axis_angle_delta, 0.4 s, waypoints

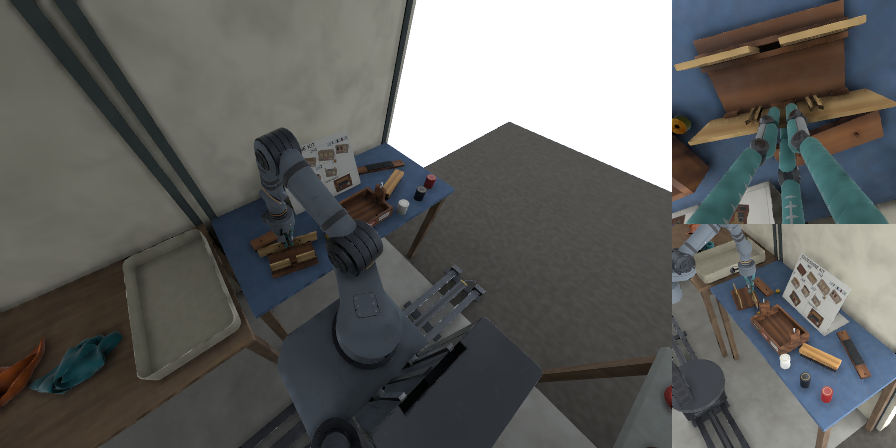R 557 -16 54, 0 0 -100, -27 96 0, 12. Base. Camera 1 125 880, 50 -36 -79, -58 -81 0

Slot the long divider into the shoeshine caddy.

position: -0.6 -1.5 10.4; gripper: 0.8
